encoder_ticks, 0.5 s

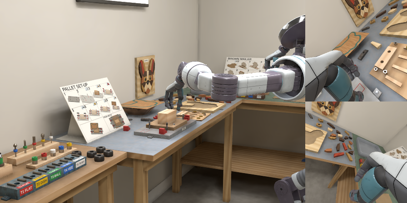R joints -28 97 88 135 81 -83 53, 569 -332 224, -1 0 -100, 100 -1 -1, 14, tips 22 34 153, 23 82 155, 8 55 93. L joints 131 92 -91 119 72 -63 33, 641 511 88, -1 1 -100, -100 -4 1, 43, tips 21 -26 153, 34 -89 155, 9 -89 154. Torso joints 292. Base. Camera -1091 2110 555, 76 -63 -18, -64 -77 -1
1735,3157,3052,3584,2967,1104,2655,14,22,34,153,23,82,155,8,55,93,3543,3094,1008,3397,2871,1336,2426,43,21,-26,153,34,-89,155,9,-89,154,292,0,0,2048

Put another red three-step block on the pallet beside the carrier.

1735,3156,3052,3584,2968,1104,2654,14,22,34,153,23,82,154,8,55,92,3553,2956,963,3098,3243,1409,1774,43,21,-26,153,34,-90,155,9,-89,154,292,0,0,2048
